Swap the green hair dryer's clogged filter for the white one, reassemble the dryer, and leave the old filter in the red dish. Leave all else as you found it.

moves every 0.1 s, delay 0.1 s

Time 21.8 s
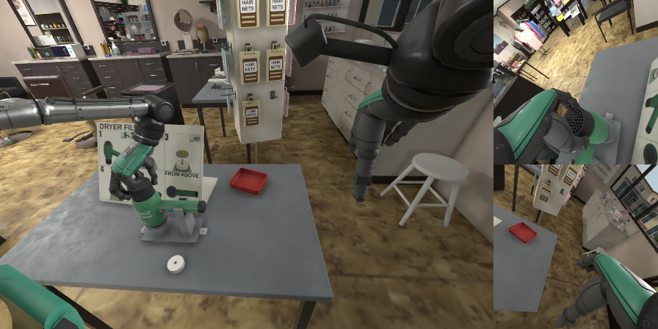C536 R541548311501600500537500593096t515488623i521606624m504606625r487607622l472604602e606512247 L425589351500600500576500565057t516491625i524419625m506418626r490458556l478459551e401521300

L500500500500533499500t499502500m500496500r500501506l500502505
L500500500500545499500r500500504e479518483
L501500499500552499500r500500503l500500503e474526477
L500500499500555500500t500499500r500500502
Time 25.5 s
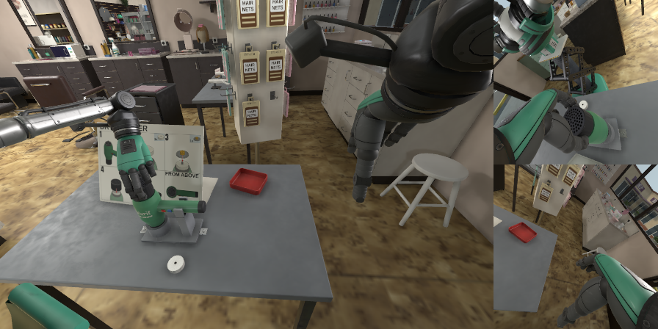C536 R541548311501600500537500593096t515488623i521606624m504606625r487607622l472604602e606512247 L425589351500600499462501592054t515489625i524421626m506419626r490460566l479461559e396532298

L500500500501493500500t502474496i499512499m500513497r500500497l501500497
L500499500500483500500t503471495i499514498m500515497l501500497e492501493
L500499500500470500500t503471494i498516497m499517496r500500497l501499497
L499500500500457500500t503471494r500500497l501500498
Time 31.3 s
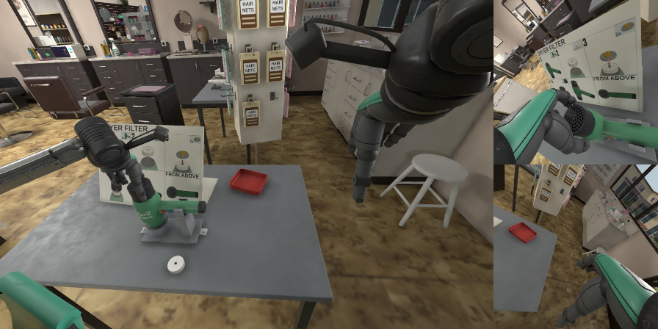C536 R541548311501600500537500593096t515488623i521606624m504606625r487607622l472604602e606513247 L425588351500600499545499411065t515494625i524413625m506413626r490461565l479461558e379549266

L500500501501554499500
L500500501500554498500e500508489
L499500501500554498500
L500500501500555498500e501497515
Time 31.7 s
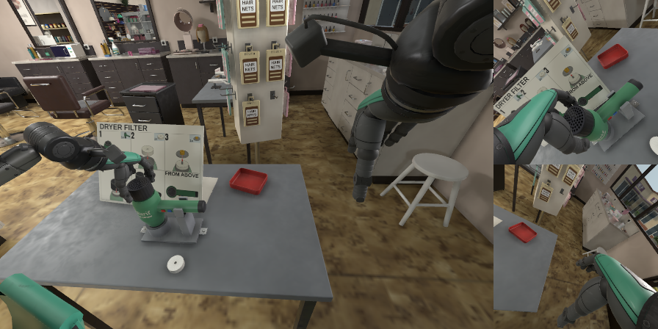C536 R541548311501600500538500593096t515488623i521606624m504606625r487607622l472604602e606512247 L425588351499600499466499406065t515494625i524413625m506413626r490460566l479461559e377555255

L500500501500555498500
L501499501500554498500
L501499501500554499500
L500499500500554500500
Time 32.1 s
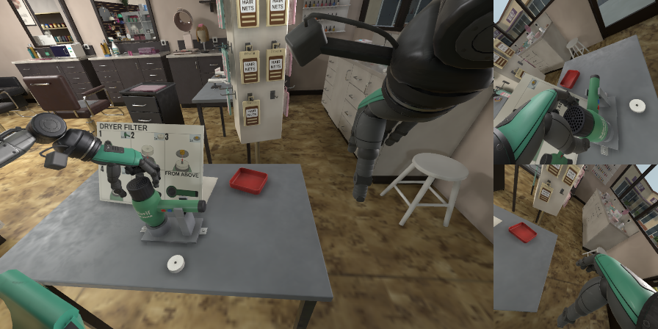C536 R541548311501600500538500593096t515488623i521606624m504606625r487607622l472604602e606512247 L425588351500600500405500469065t515494625i524413625m506413626r490460566l479461559e379547269

L499499500500555500500
L500500500500555499500
L501500500500554499500
L501500500500553500500
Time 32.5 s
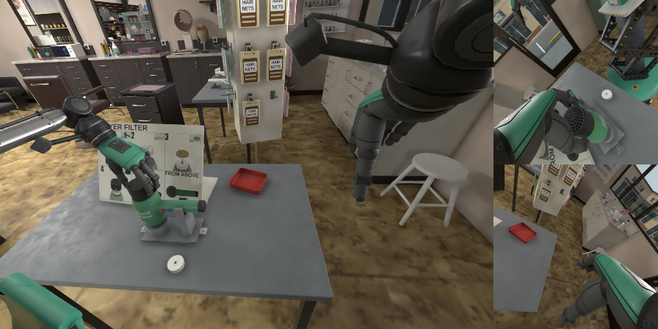C536 R541548311501600500538499593096t515488623i521606624m504606625r487607622l472604602e606512247 L425588351500600500408500539065t515494625i524413625m506413626r490460566l479461559e385538284

L501500500500547500500e524484531
L500500500500537501500
L499500500500521501500
L500500499499508501500
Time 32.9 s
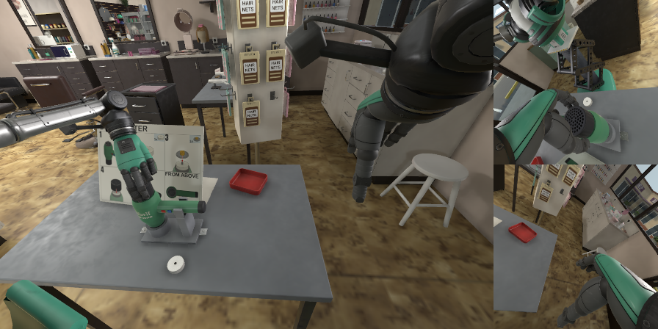C536 R541548311501600500537499593096t515488623i521606624m504606625r487607622l472604602e606512247 L425588351501600500453500588065t515494625i524413625m506413626r490460566l479461559e395532296

hold
L500500500500500500500
hold
Lt500498500i500503500m500503500
L500499500500499500500t500496500i500505500m500505500
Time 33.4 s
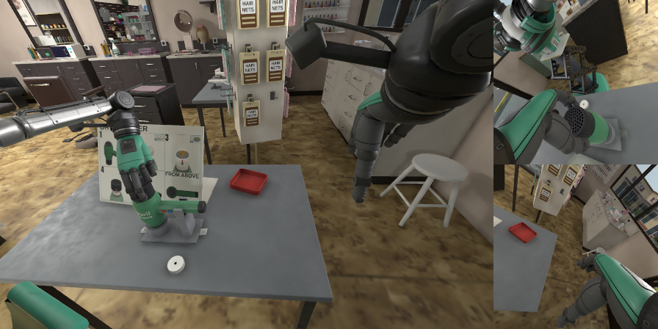C536 R541548311501600500537500593096t515488623i521606624m504606625r487607622l472604602e606513247 L425589351500600500460501592065t515494625i524413625m506413626r490460566l479461559e396532298

L500499500500498500500t500496500i500505500m500505500
L500500500500497500500t500496500i500505500m500505500
L500500499500497500500t500496500i500505500m500505500
L499500499500498500500t500496500i500505500m500505500
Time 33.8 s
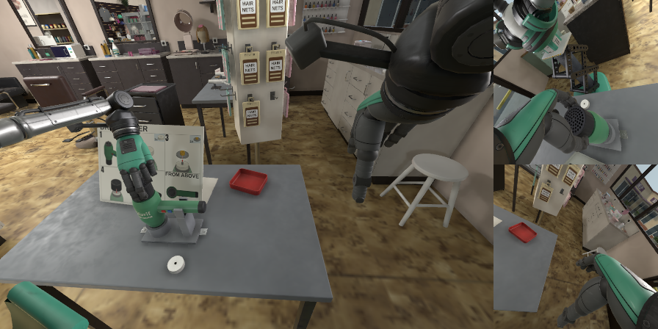C536 R541548311501600500538500593096t515488623i521606624m504606625r487607622l472604602e606513247 L425588351500600499457501590055t515490625i524419625m506419626r490460566l479461559e396532297

L499499500500498500500t501500500i500501500m500501500
L500499500500496500500t501489499i500504499m500505498r500500499l500500499
L500500500500493500500t502477497i499509499m500510497r500500497l500500497
L500500500501483500500t503470494i499514498m500515496
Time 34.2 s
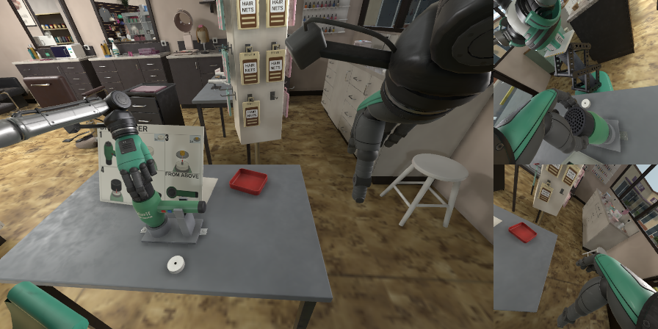C536 R541548311501600500538500593096t515488623i521606624m504606625r487607622l472604602e606513247 L425588351500600499452501588053t515488624i524421625m506420625r490460565l479461559e395532297

L500499500500470501500r500500497l501499497
L500499500500458500500t503470494i498516498m499517496r500500497l501499498
L499499500500451500500l501499498
L499499499500447500500r500500497l500500498
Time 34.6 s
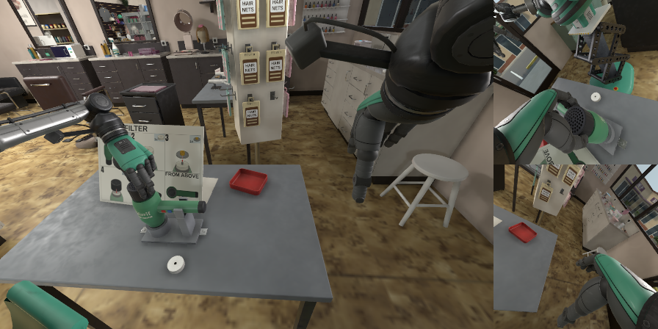C536 R541548311501600500537500593096t515488623i521606624m504606625r487607622l472604602e606513247 L425588351500600499412500547050t515487624i524422625m506421625r491460561l479460555e387537286

L499499500500446500500m500516496r500500497l500500498
L499500500501446501500e482527453
L499500500501446501500r499499498l500499498
L500500499501446500500
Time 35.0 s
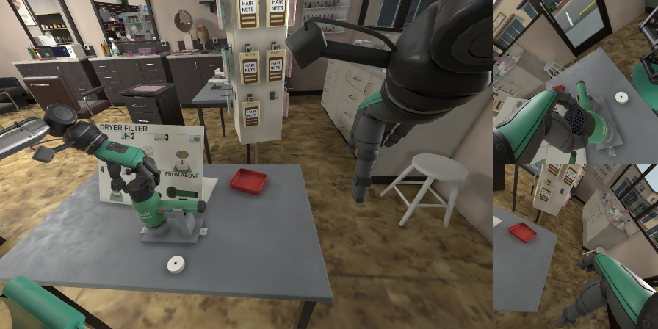C536 R541548311501600500538500593096t515488623i521606624m504606625r487607622l472604602e606512247 L425588351500600499402499479050t515487624i524422626m506421625r491460558l479460553e380544272

L500499499500446501500e494515463
L500499499500447501500r500499499l500499499
L500500499500448501500
L500500499500449501500e499500492
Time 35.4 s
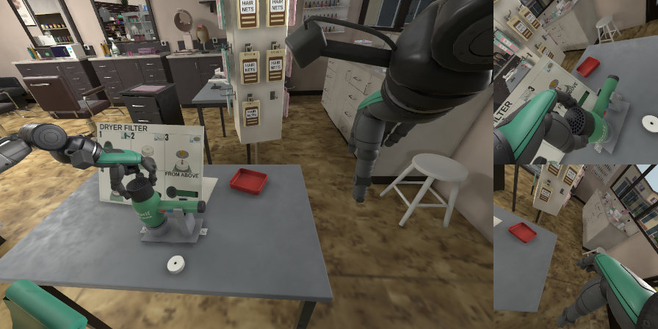C536 R541548311501600500537500593096t515488623i521606624m504606625r487607622l472604602e606512247 L425588351501600499447500415050t515487625i524422626m506421625r490459557l478458551e377551257

L500500499500449502500r500499499
L500500499499448502500
L500500500499447502500
L500500500499446502500
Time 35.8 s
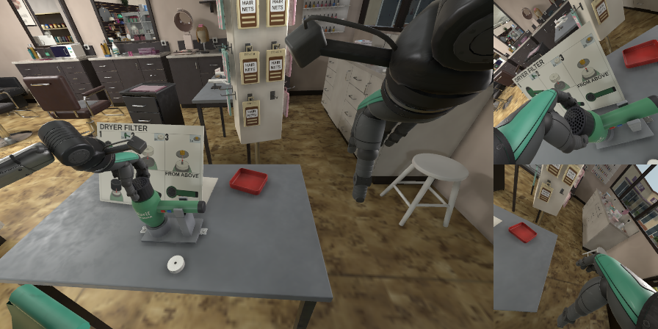C536 R541548311501600500538500593096t515488623i521606624m504606625r487607622l472604602e606512247 L425588351501600500521500402050t515487625i524422626m506421625r490458556l478458551e377549258

L501500499499446502500
L501500499499446501500
L500500499498446501500
L500500499498448501500
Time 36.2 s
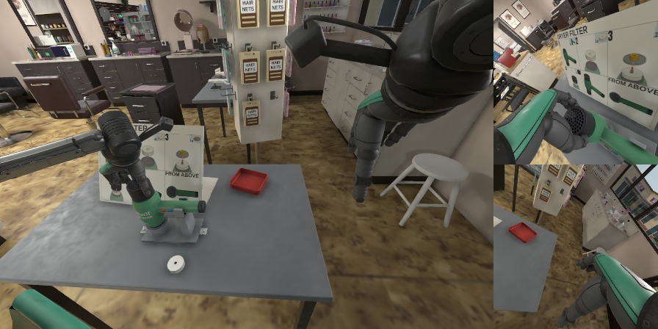C536 R541548311501600500538499593096t515488623i521606624m504606625r487607622l472604602e606512247 L425588351501600501585500447050t515487625i524422626m506421625r490458556l478458551e382541276

Re500500499 L501500499498452501500e524481538
Re500501500 L502500499498453501500e525472532
L500499499499450501500e527467527
L500499500499451501500e524475522
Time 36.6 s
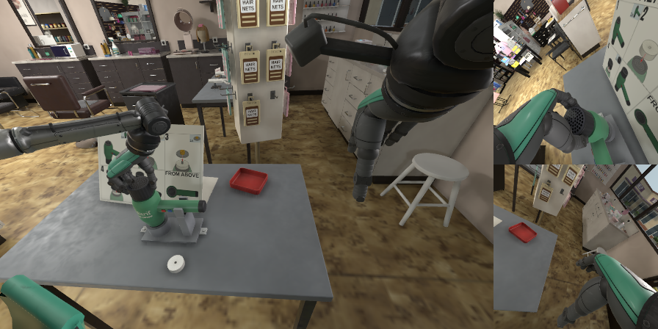C536 R541548311501600500538499593096t515488623i521606624m504606625r487607622l472604602e606512247 L425587351500600500599500517050t515487625i524422626m506421625r490458556l478458551e392532293

L500499500499457500500e519484516
L500498500500469500500
L500496500500485500500t501470493r500499500e505495503
L500496499e502494500
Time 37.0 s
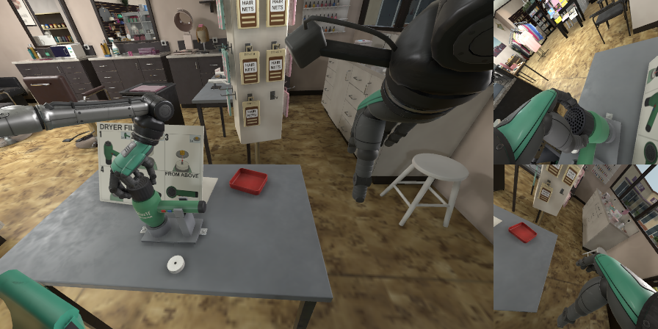C536 R541548311501600500537500593096t515488623i521606624m504606625r487607622l472604602e606512247 L425587351500600500574500567050t515487625i524422626m506421625r490458556l478458551e400524300

L500495500
L500496500
hold
hold
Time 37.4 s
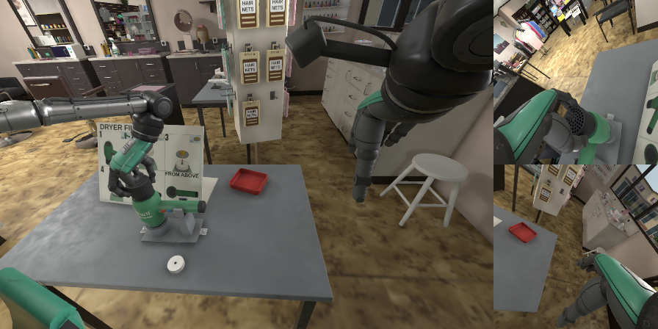C536 R541548311501600500537500593096t515488623i521606624m504606625r487607622l472604602e606512247 L425586351500600500574500567050t515487624i524422626m506421625r490457556l478458551e400523300

hold
hold
L500497500500507500500
L500495500500515500500
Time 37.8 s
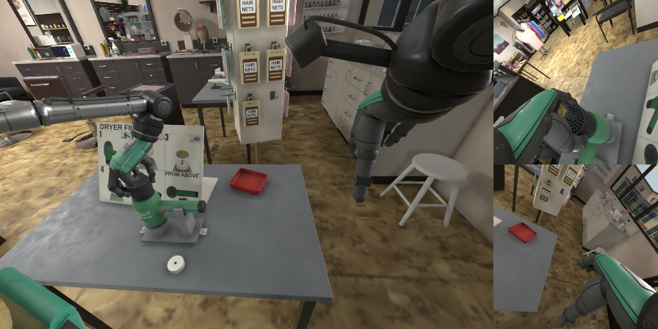C536 R541548311501600500537500593096t515488623i521606624m504606625r487607622l472604602e606512247 L425586351500600499575500566050t515487624i524422626m506421625r490457556l478458551e400523300

L501493499500520500500e494497493
L500492499500522500500e493497492
L500492500500523500500
L500492500500523500500
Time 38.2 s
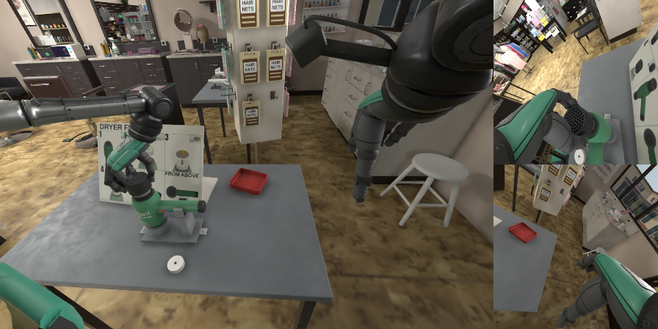C536 R541548311501600500537500593096t515488623i521606624m504606625r487607622l472604602e606513247 L425583351500600500591500540050t515487624i524422626m506421625r490457556l478458551e398522297

L500493500500523500500
L500492500500524500500
L500492499500524499500
L500492499500523499500
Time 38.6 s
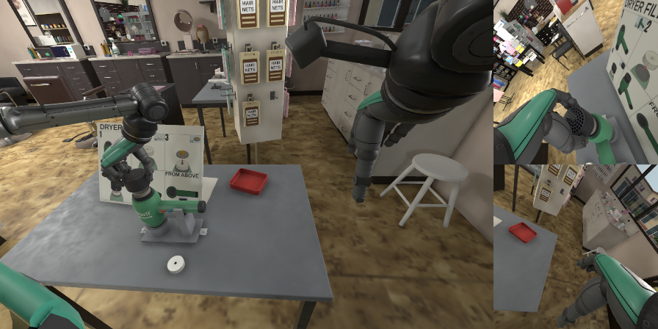C536 R541548311501600500537500593096t515488623i521606624m504606625r487607622l472604602e606512247 L425580351500600500600500506050t515487624i524422626m506421625r490457556l478458551e393525293

L500493499500523500500e487520488
L499493499500524500500e487523486
L494494497500524500500e485525479
L489493493500526500500e483530471
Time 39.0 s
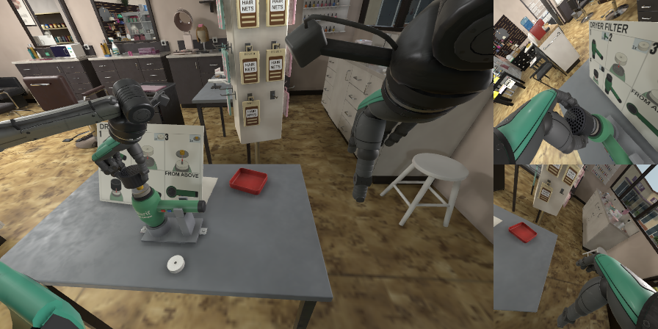C536 R541548311501600500537500593096t515488623i521606624m504606625r487607622l472604602e606512247 L425576350500600499596500471050t515487624i524422626m506421625r490457556l478458551e387532287

L476497483500532499500e477544450
L463504475500536499500
L458517472501533500500
L465530474501528500500
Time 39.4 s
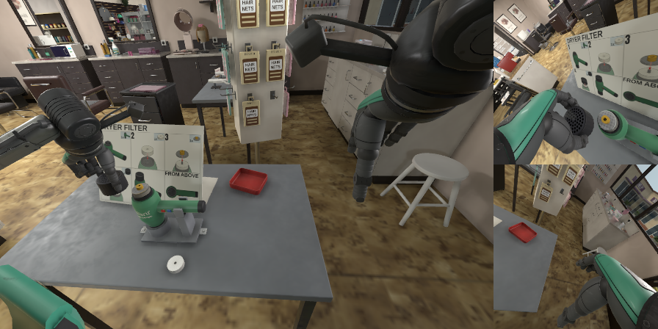C536 R541548311501600500537500593096t515488623i521606624m504606625r487607622l472604602e606512247 L413577343501600500572499430050t515487624i524422626m506421625r490457556l478458551e379550266

L475543480500519501500e506529438
L484550485500510501500e509519454
L490554489500506500500
L491554490500505500500e502492473
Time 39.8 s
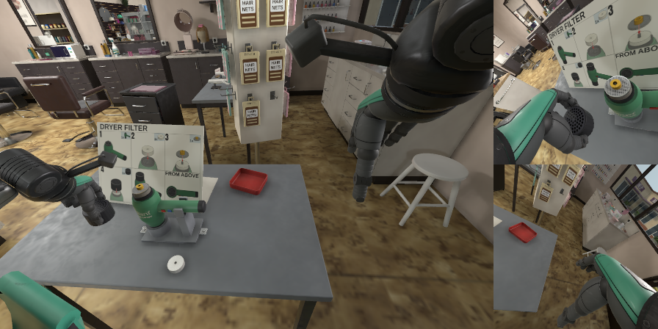C536 R541548311501600500538500593096t515488623i521606624m504606625r487607622l472604602e606512247 L403596335500600500552500415050t515487624i524422626m506421625r490457556l478458551e380564239

L491552490500504500500e496476483
L492548491500503499500e493470492
L494541493500503499500
R500500500 L497534496500502500500e497491503
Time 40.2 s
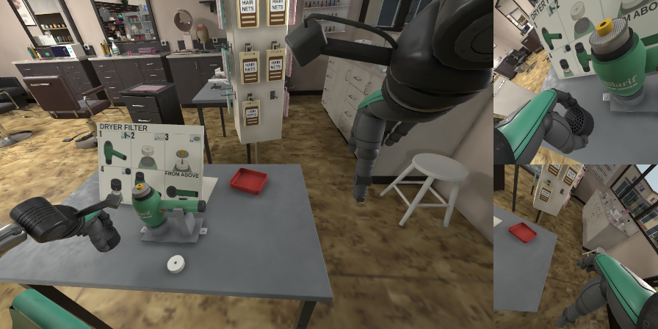C536 R541548311501600500537500593096t515488623i521606624m504606625r487607622l472604602e606512247 L400618332500600499547499412050t515487624i524422626m506421625r490457556l478458551e379557231

L499528498e496491508
L499523499e496492509
L500516499e499500506
L500510500e500503502
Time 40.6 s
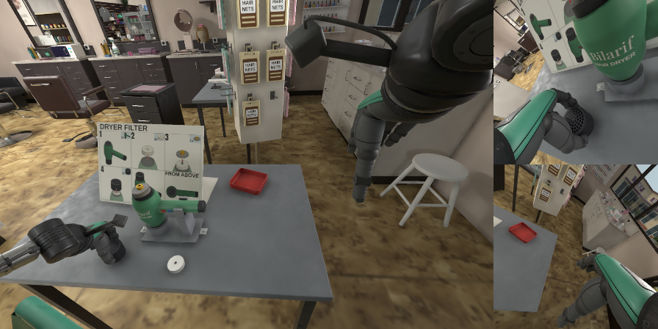C536 R541548311501600500537500593096t515488623i521606624m504606625r487607622l472604602e606512247 L399629331500600500546500411050t515487624i524422626m506421625r490457556l478458551e378553234

Le500501502
Li498516497m501514497
hold
L500502500
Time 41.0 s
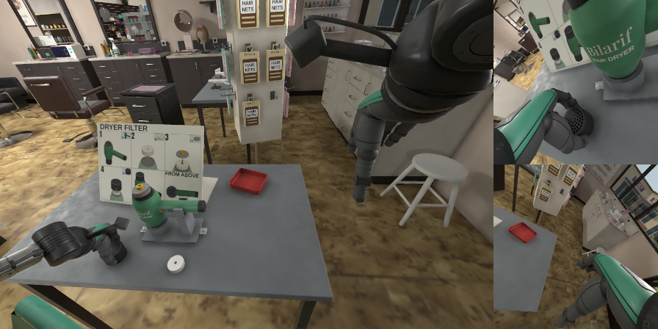C536 R541548311501600500537500593096t515488623i521606624m504606625r487607622l472604602e606512247 L399631331500600500546500411050t515487624i524422626m506422625r490457556l478458551e378553235

Lt501477496i498512498m500511498
L500500500t500492500i499504500m500504500
L500499500t500501500i500499500m500499500
L500499500t500501500i500499500m500499500
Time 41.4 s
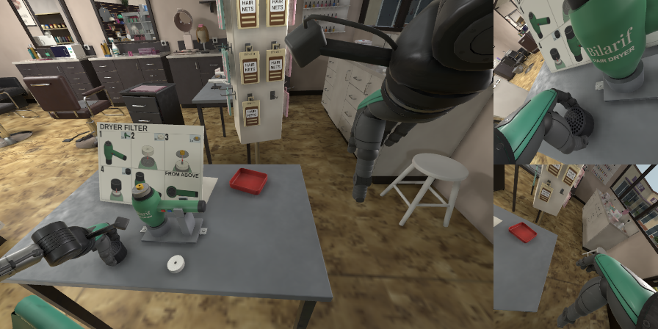C536 R541548311501600500537500593096t515488623i521606624m504606625r487607622l472604602e606512247 L399630331500600500546500411053t514489624i524422626m506421626r490457556l478458551e378553235

Lt500501500i500498500m500498500
L500498500t500501500i500498500m500498500
Lt500504500i500494500m500494500r500501501l500501501
Lt501508500i500490500m500489500r500502504l500500503
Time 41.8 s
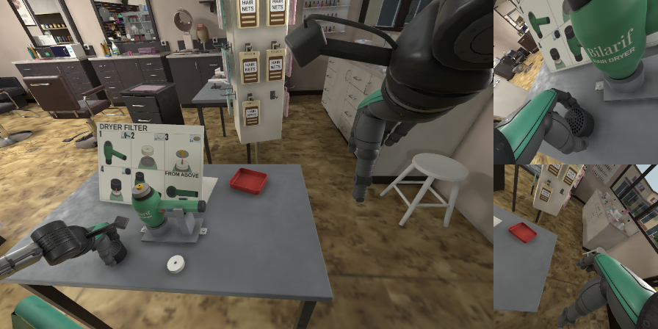C536 R541548311501600500537500593096t515488623i521606624m504606625r487607622l472604602e606512247 L399630331500600500546500411057t514491624i524419626m506419626r490457556l478458551e378553235

L500498500t501510500i500487500m500488500l500501504
L500491500i500491500r500501507l501502506
L500483500
L500482499t500501500r500500504l500501502
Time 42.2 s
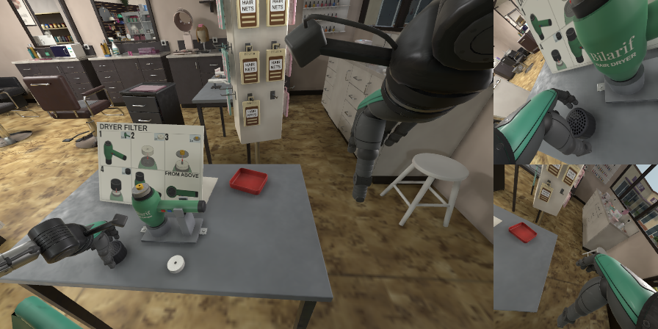C536 R541548311501600500537500593096t515488623i521606624m504606625r487607622l472604602e606512247 L399628331500600500546500411079t515500624i524406626m506406626r490459562l479460556e378553234

L500486499r500500502l500500502
L500493500r500500502
hold
Ll500501501
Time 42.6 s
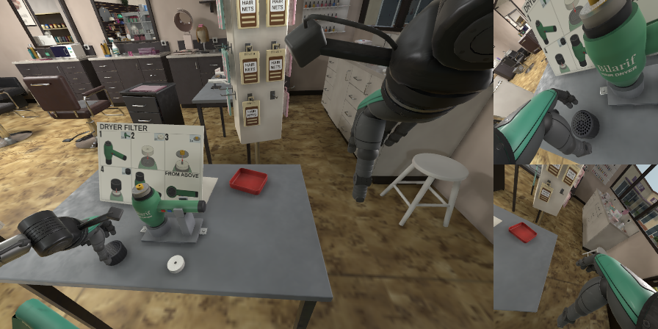C536 R541548311501600500537500593096t515488623i521606624m504606625r487607622l472604602e606512247 L399623331500600500546500411080t515501624i524406626m506406626r490459566l478460559e378551233

hold
L501499500
hold
Li499499500m500501500
Lt500503500i497496500m499513497
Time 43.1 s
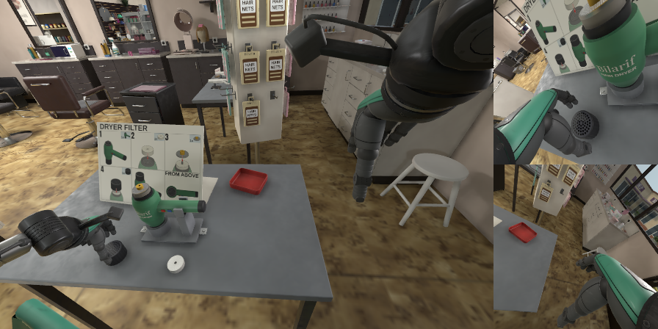C536 R541548311501600500537500593096t515488623i521606624m504606625r487607622l472604602e606512247 L399623331500600500546500411080t515501624i524406626m506406626r490459566l478461560e378551233

Lt500507500i495493500m499536483
Lt500509499i493491498m500547460
Lt500508498i494493498m501534455
Lm501515471
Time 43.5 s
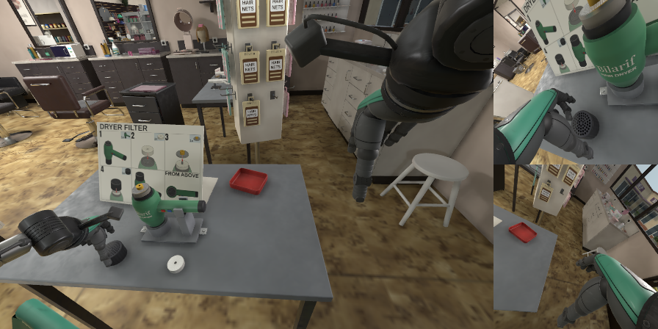C536 R541548311501600500537500593096t515488623i521606624m504606625r487607622l472604602e606512247 L399623331500600500546500411069t515510624i517398625m505454589r490459566l478461560e378551233

hold
Lt500501500m500501495
hold
hold
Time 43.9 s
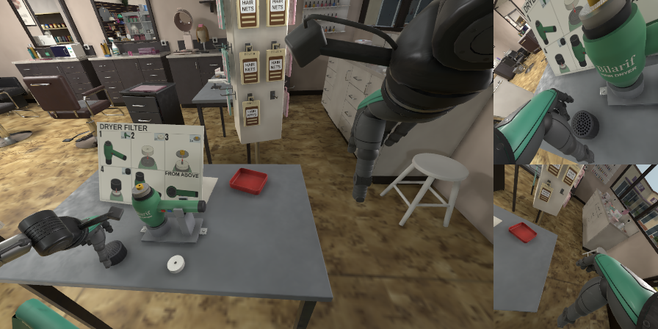C536 R541548311501600500537500593096t515488623i521606624m504606625r487607622l472604602e606512247 L399623331500600500546500411072t515513623i515394624m506457576r490459566l478461560e378551233

L501492503500502500500t500488502i500505502
L503482508500505500500i500511502e499500501
L506470513500508500500t500489501i500511502
L508462516500510500500t500492498i500512498
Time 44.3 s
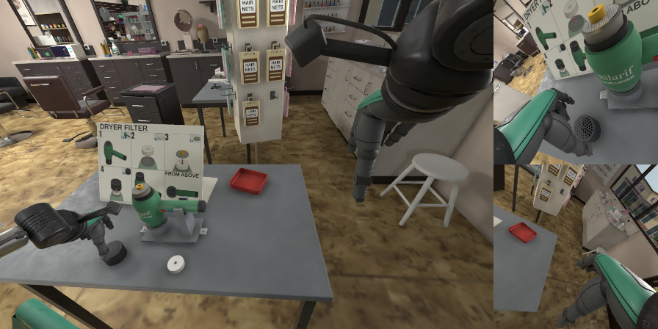C536 R541548311501600500537500593096t515488623i521606624m504606625r487607622l472604602e606512247 L400618333500600500541500409057t515502625i515403626m506457575r490459566l478461560e378551233

Re500500500 L509457518500511500500t500491492i500510492e498495509
Re500500500 L510454519500512500500t500489486i500510487e498498512
Re500500500 L509453520500512499500t501489484i501511484e498498515
L509454520500512499500t501490488i501511489e497498519
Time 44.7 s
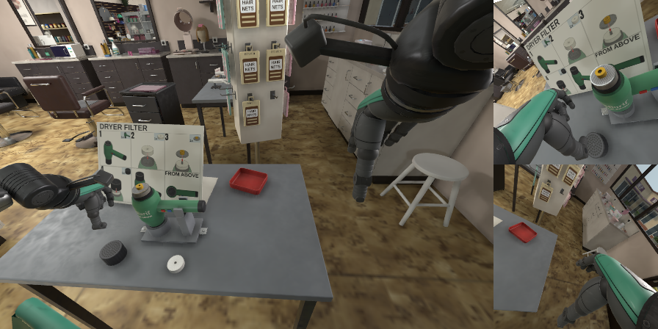C536 R541548311501600500537500593096t515488623i521606624m504606625r487607622l472604602e606512247 L404599341500600500525500403037t515489615i516417616m506457575r490459566l478461560e377549237

Re501503501 L510454519500513500500t501488494i501511495
L511455519501513500500t501490498i501509499
L521465517501514500500t501491500i501505500
L531477513500515500500i501505500
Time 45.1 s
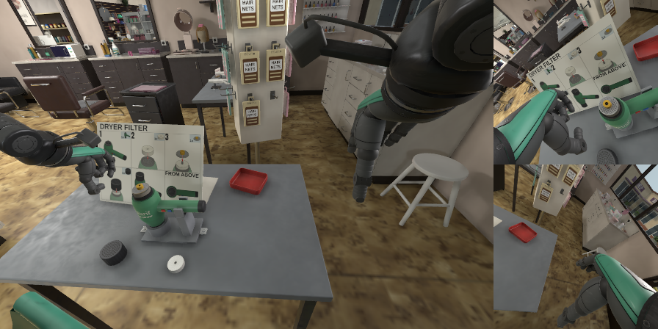C536 R541548311501600500537499593096t515488623i521606624m504606625r487607622l472604602e606513247 L409579349500600500506500400017t517476606i517431608m506457575r490459566l478461560e376548247

L535494506500513500500t499502500i500503499m500500499r500500499l501500499
L532507500500510499500t499506500i500502500r500501500l501500500
L522514498500506499500t500501500i500501500
L511515499t501497500
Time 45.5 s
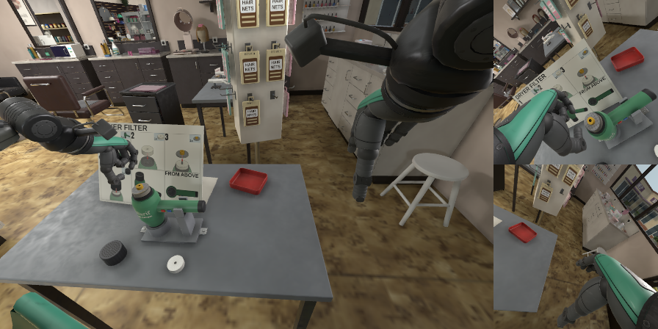C536 R541548311501600500537500593096t515488623i521606624m504606625r487607622l472604602e606513247 L423579351500600500488500401016t516477607i517434608m506457574r490460566l479461559e376545255

L504513500500501500500m500500501
L501509500t500497499i500504499m500499500r500499499
Lt500492497i501509497m500500497r500500497l500500498
Lt500500499i500501500m500499500r500499500l500499500
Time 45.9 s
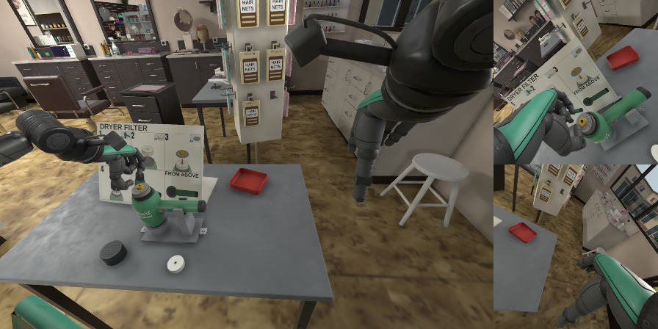C536 R541548311501600500537500593096t515488623i521606624m504606625r487607622l472604602e606513247 L424583351500600500487500401011t517472606i518436607m506457574r490460566l479461560e376545255

Lt500501501i499497501m500500501r500500501
Ll500500501
hold
Li500499500
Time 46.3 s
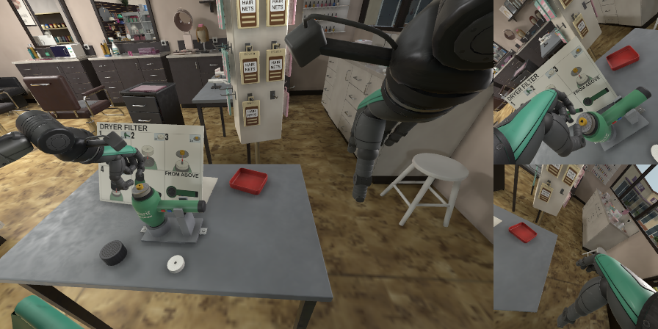C536 R541548311501600500537500593096t515488623i521606624m504606625r487607622l472604602e606513247 L424583351500600500487500401011t517472607i517435608m506457574r490460566l479461560e376545255

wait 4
L500500500
hold
hold
L500506500
L500512501
L500514501
L500513500
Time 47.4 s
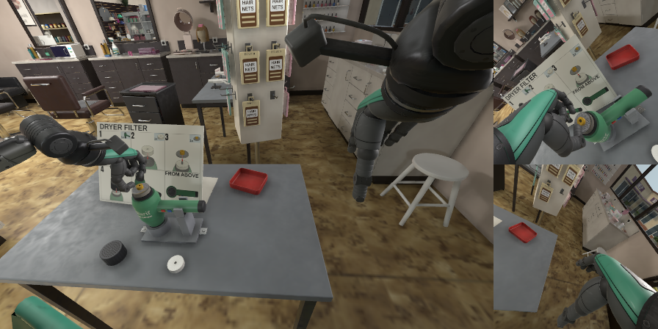C536 R541548311501600500537500593096t515488623i521606624m504606625r487607622l472604602e606513247 L424586351500600500487500401011t517472607i518434608m506457574r490460566l479461560e376545255

L500511499
L500508500e499503499
L500504500e499503499
Le500502499
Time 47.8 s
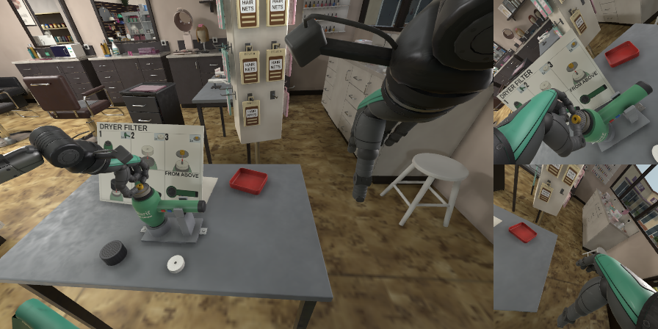C536 R541548311501600500537500593096t515488623i521606624m504606625r487607622l472604602e606513247 L425590351500600500487500401011t517472607i518435607m506457574r490460566l479461560e376545255

hold
hold
Lt501497500i500502501
Lt500495500i500504501
hold
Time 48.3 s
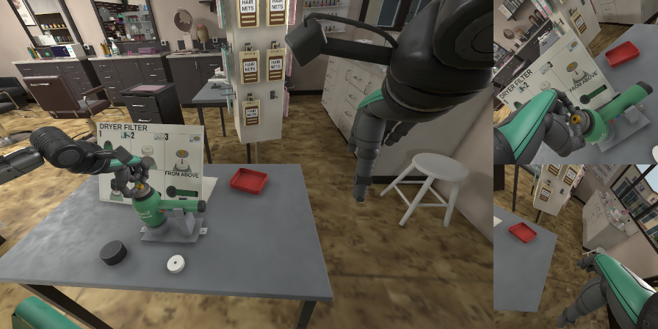C536 R541548311501600500537500593096t515488623i521606624m504606625r487607622l472604602e606513247 L424590352500600500487500401011t517472606i518435607m506457574r490460566l479461560e376545255

Lt500501500i500504501
Li500504501
Lt500501499i500501500
Lt500496498i500501499m500500498r500500498l500500498
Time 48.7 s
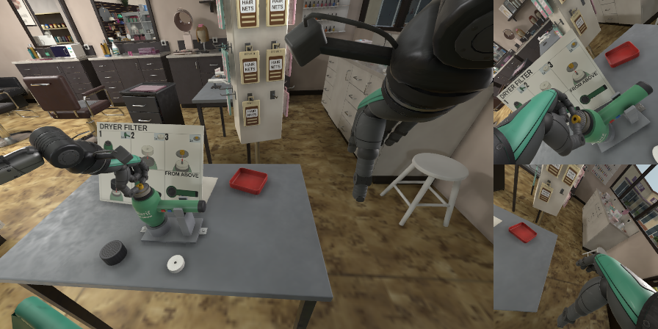C536 R541548311501600500537499593096t515488623i521606624m504606625r487607622l472604602e606513247 L424590352500600500487500401007t517470607i518440608m506457574r490460566l479461560e376545255

L500502499t501494498i501502499m500500497r500500497
L500500499t501496499i501503499m500500497l501500497
L500491500t501496499i501504499m500500497r500500497
L498481501t500497499i500504499m500500497r500500497l501499497
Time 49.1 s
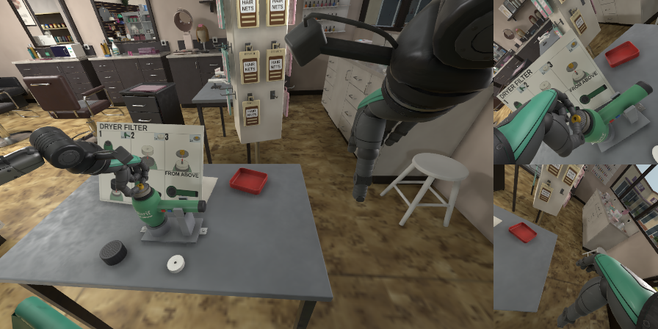C536 R541548311501600500537499593096t515488623i521606624m504606625r487607622l472604602e606513247 L425590351500600500487500401004t518468606i519440607m506457571r491460564l479461557e376545255

L492472502t500498499i500503499m500500497
L483470504500501500500m500500497r499500497l500500498
L468480507500503500500m500500497r499499498l500499498
L457496510500504500500m500499498e499504493
